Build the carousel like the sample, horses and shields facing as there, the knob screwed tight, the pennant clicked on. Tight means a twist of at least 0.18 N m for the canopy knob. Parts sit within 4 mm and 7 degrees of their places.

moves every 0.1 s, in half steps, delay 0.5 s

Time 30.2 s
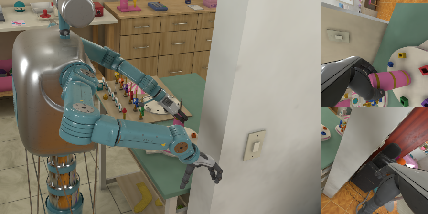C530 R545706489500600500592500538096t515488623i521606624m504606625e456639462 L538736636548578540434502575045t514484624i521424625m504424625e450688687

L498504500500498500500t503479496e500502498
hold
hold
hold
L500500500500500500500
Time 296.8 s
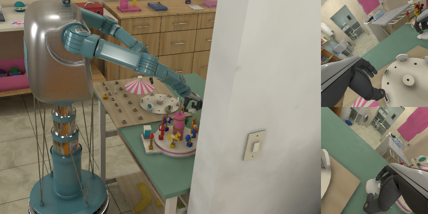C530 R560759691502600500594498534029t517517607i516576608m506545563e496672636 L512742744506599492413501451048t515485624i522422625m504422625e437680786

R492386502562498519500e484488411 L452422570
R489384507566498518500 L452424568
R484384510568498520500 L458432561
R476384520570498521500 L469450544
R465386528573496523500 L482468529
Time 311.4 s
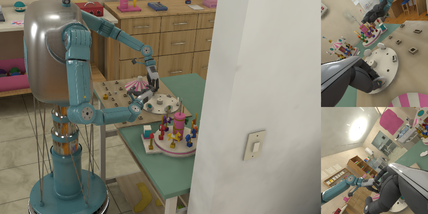C530 R490728697465491593594498535036t515512612i515582613m506544574e431716600 L506758747501600498449502586004t515464625i521446627m504444625e433684788

Li500498499
L500494500i500502500
L500484500
L500464502
L502440502
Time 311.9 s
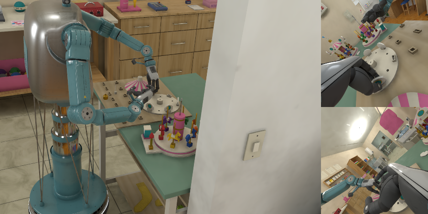C530 R490728697465491593594498535036t515512612i515582613m506544574e431716600 L506759747501600498449502586019t515470624i521436625m504438625e433684788

L504422501e503452530
L507418503
L507430503
L504452501
L502474500
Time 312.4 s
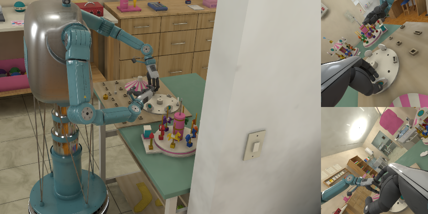C530 R490728697465491593594498535036t515512612i515582613m506544574e431716600 L506755747501600498449502586019t515470625i521436625m504437625e432683790

L500490500
hold
hold
hold
B500499503
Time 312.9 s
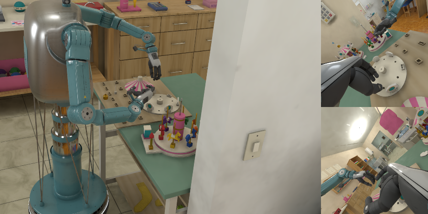C530 R490728697465491593594498535036t515512612i515582613m506544574e431716600 L507737747501600498449502586019t515470625i521436625m504437625e433672796

B501498513
B503496527
B504493541
B505491553
B506489562
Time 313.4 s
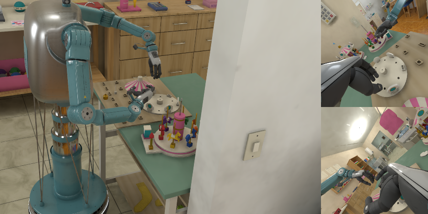C530 R490728697465491593594498535036t515512612i515582613m506544574e431716600 L507736747501600498449502586019t515470625i521436625m504437625e433672796

B506488568
B507488572
B507488573
B507488571
B506489565
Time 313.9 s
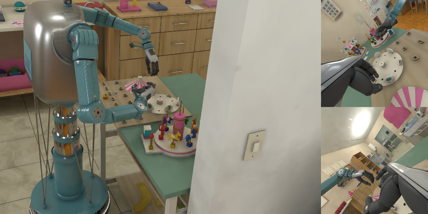C530 R491728708452491587588498548036t515512612i515582613m506544574e448716605 L500736760501600498438502578019t515470625i521436625m504437625e418672798

B506491557
B505492547
B503494535
B501497521
hold
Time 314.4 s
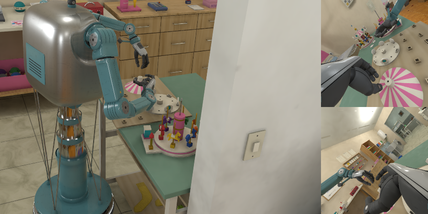C530 R488728728433491573574498568036t515512612i515582613m506544574e470716616 L485736781501600499421502561019t515470625i521436625m504437625e398672798

R500500500
hold
hold
hold
hold
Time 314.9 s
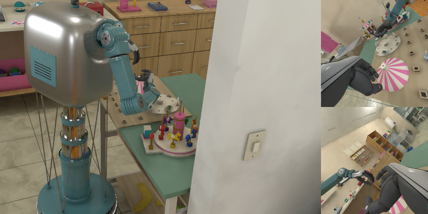C530 R484728740422491562562498578036t515512612i515582613m506544574e483716627 L472736792502600499412502547019t515470625i521436625m504437625e383672795

R500486500498500498500t500501499i500499500
R506466499495498495500t500504499i500495499m500500499
R524440497487496489500t500501497i500498497m500500501
R548424495480494484500t500505500i500495499m500500499
R584432489477492481500t501509499i501492498m500500497
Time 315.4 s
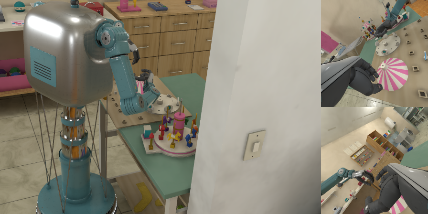C530 R484728740422491562562498578036t515512612i515582613m506544574e483716627 L472736792502600499412502547019t515470625i521436625m504437625e383672795

R613450485475492479500t500499499i500502499m500501500e618392494
R631466483475492479500m500500501e595400505
R636474484475494481500i499506500e571416515
R638476483477494481500t500497500e553436525
R637476482477494479500
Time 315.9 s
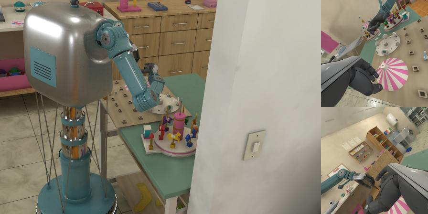C530 R493715738419507558559502581028t515517611i516576611m506544573e504702621 L472736792502600499412502547019t515470625i521436625m504437625e383672795

R637480480475496479500
R634482476473502479500
R629490463470516476500
R620502449469530472500
R604518434464550469500
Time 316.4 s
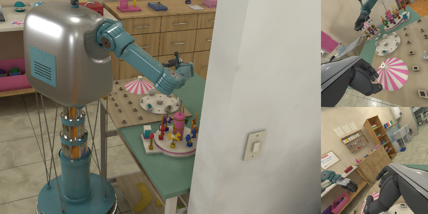C530 R524709734419531550555508583034t515513609i515580610m506544574e520684624 L472736792502600499412502547019t515470625i521436625m504437625e383672795

R584528426463564471500
R556530430468566476500
R534530439473560481500
R521532446475558487500
R516534445475560489500
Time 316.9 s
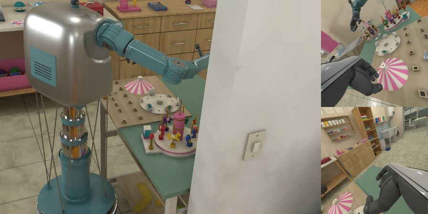C530 R558708724435559548568517571034t515513610i515580611m506544574e527673629 L472736792502600499412502547019t515470625i521436625m504437625e383672795

R514536446474564492500
R512540442472570494500
R510544436469578497500
R507550433467584499500
R507552433466586504500e511564551
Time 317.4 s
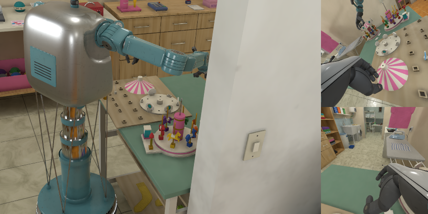C530 R572718706479583552598515514034t515513610i515580611m506544574e524656615 L472736792502600499412502547019t515470625i521436625m504437625e383672795

R507554433468588511500
R509554432469586517500
R507558433472584521500
R506564437475580524500
R505572448480566521500
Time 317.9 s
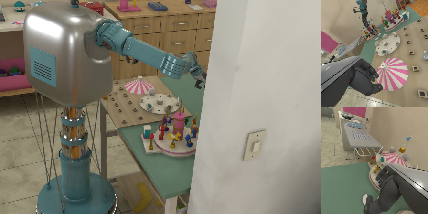C530 R575729691508594534588509453034t515513610i515580611m506544574e525663618 L472736792502600499412502547019t515470625i521436625m504437625e383672794

R502582463487546517500
R501574479494526510500
R500554492
R500530498500504500500
R498514500
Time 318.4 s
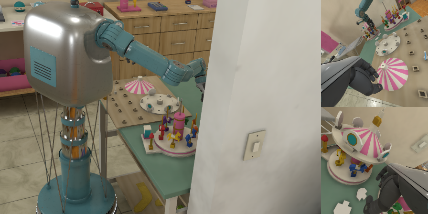C530 R577746671504600502528500404034t515513610i515580611m506544574e527681638 L472736792501600499412502547019t515470625i521436625m504437625e383672795

R498504500500500500500
hold
hold
hold
hold
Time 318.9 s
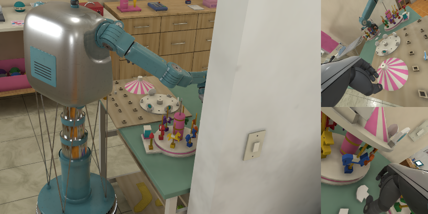C530 R577758668500600499516499401034t515513610i515580611m506544574e525686646 L472736792502600499412502547019t515470625i521436625m504437625e383672795

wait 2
R502508498
R502518498
R500532500
R500538500
R500538500
R500532500
R500526500
R500520500
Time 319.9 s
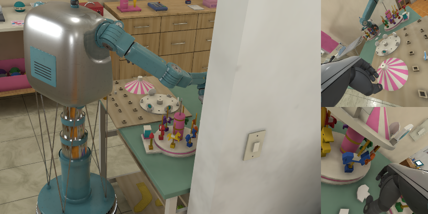C530 R577761668500600499516499401034t515513610i515580611m506544574e524688647 L472736792502600499412502547019t515470625i521436625m504437625e383672795

R500512500
hold
R500500500
hold
hold
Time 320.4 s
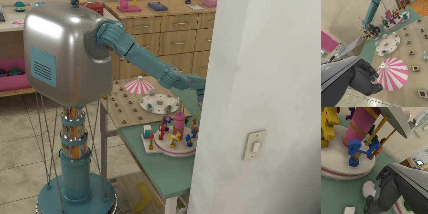C530 R578768668500600499516499401034t515513610i515580611m506544574e522691651 L472736792502600499412502547019t515470625i521436625m504437625e383672795

R500502500
R498504500
R498506502
R498510502
R500510500
R500510500
R502508500
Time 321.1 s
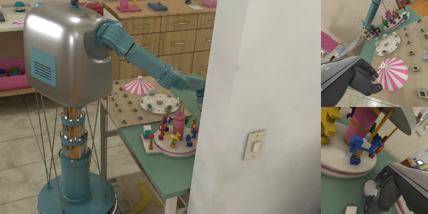C530 R577770668500600499516499401034t515513610i515580611m506544574e522691653 L472736792502600499412502547019t515470625i521436625m504437625e383672795

R500506500
R500500500
hold
hold
hold
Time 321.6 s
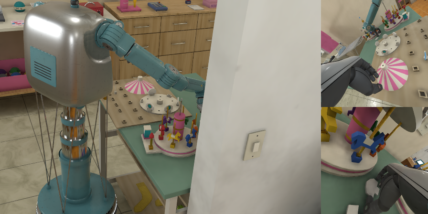C530 R577772668500600499516499401034t515513609i515580611m506544574e521692654 L472736792502600499412502547019t515470625i521436625m504437625e383672795

hold
hold
R500502500
hold
hold
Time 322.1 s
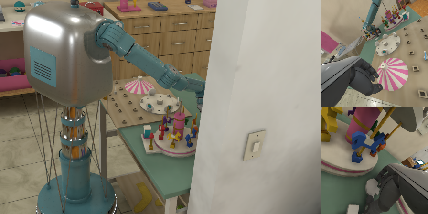C530 R577772668500600499516499401034t515513609i515580611m506544574e521692654 L472736792502600499412502547019t515470625i521436625m504437625e383672795

R500504500t501505497i501495497
R500506500
R500506498
Rt500500501i500501500
Rt499501501i500498500m500500498
Ri500497500m500500497
Rt500504499i501495498m500500497
Rm500500497
Rt501505498i501495498m500500497
Ri500496500m500500497
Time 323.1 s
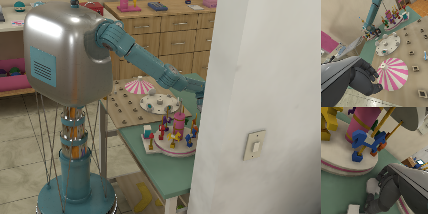C530 R577773668500600499516499401029t516517607i516578608m506544574e521692655 L472736792502600499412502547019t515470625i521436625m504437625e383672795

Rm500500497
Rm500500497
hold
R500502500t499504499i501494499m500500497
R500498500
R500494500
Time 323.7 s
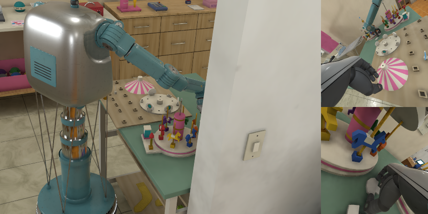C530 R577773668500600499516499401028t517518607i516577607m506544568e521692655 L472736792502600499412502547019t515470625i521436625m504437625e383672795

R500490500m500501498
R500484500
R500480500
R500474500
R502466500
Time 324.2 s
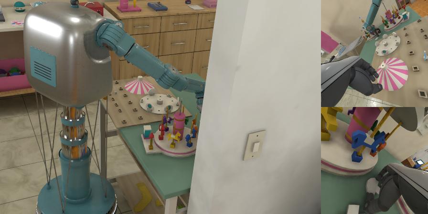C530 R577772668500600499516499401028t516518607i516577608m506544564e521692654 L472736792502600499412502547019t515470625i521436625m504437625e383672795

R502460500
R500456500
R500464500
R500480500
hold
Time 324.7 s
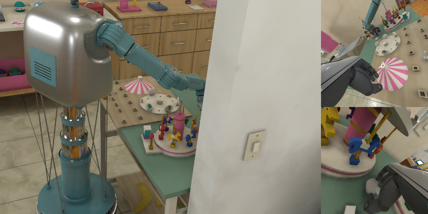C530 R577767668500600499516499401028t516518607i516577608m506545563e523690650 L472736792502600499412502547019t515470625i521436625m504437625e383672795

hold
hold
R495498507502490498500
R491494516503480495500
R486488528508464492500
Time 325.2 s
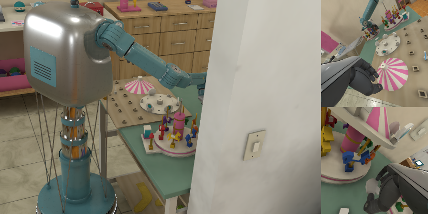C530 R577759668500600499516499401028t516518607i516577608m506545563e524687646 L472736792502600499412502547019t515470625i521436625m504437625e383672795

R481482543514448491500
R473476555518432490500
R469472564523422491500e504458436
R468470567525418494500
R468470567526418498500
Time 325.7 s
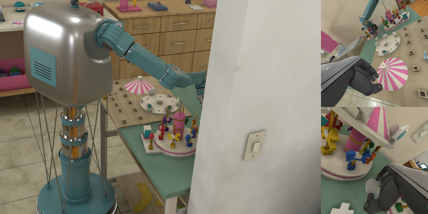C530 R576758671503600501526500403028t516518607i516577608m506545563e524687643 L472736792502600499412502547019t515470625i521436625m504437625e383672795

R466472569529418500500
R463470572529418502500
R457470573532420505500
R451472575534422507500
R441474575539424510500
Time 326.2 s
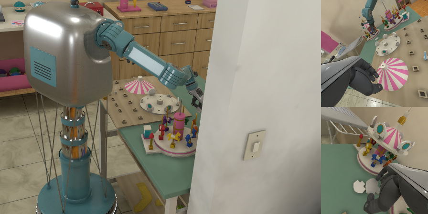C530 R568751688502597524583512445028t516518607i516577608m506545563e524677625 L472736792502600499412502547019t515470625i521436625m504437625e383672795

R431476575542428513500
R429478567542442513500
R429482559540458514500
R425486552538468516500
R412490548541476517500e489538505
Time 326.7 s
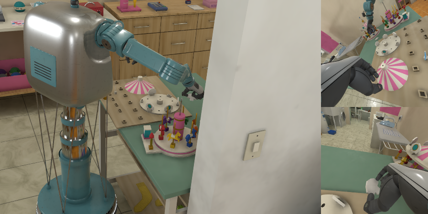C530 R557744706477588541597521510028t516518607i516577608m506545563e524669619 L472736792502600499412502547019t515470625i521436625m504437625e383672795

R398494547545484519500e468570493
R384500542549496520500e436606480
R381502535549504520500e393640473
R385504528548510520500e349656476
R391506525545512519500e314650495
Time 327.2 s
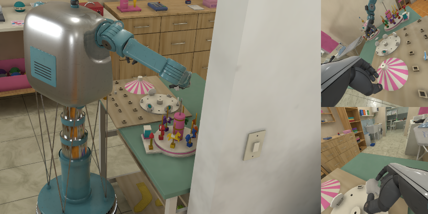C530 R533738723445564554579518559028t516518607i516577608m506545563e524672620 L472736792502600499412502547019t515470625i521436625m504437625e383672795

R397506523545512519500e298626521
R401506524543510517500e301596545
R417504521534508513500
R440502517523506509500
R468500511513502505500
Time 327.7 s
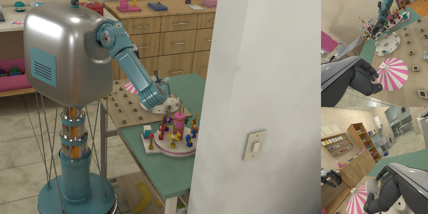C530 R504737733439527575579506562028t516518607i516577608m506545563e494705616 L472736792502600499412502547019t515470625i521436625m504437625e383672795

R487502505507500503500
hold
hold
hold
hold
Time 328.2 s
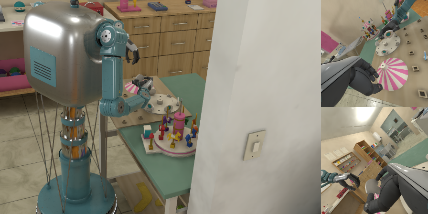C530 R486737738443500582582499557028t516518607i516577608m506545563e462719624 L472736792502600499412502547019t515470625i521436625m504437625e383672795

L503496487500504498500t500501500m500499500
L507490468500508498500
L515482437497516495500
L521474411494522493500
L526468388492528492500
L530462377492532492500e534500488
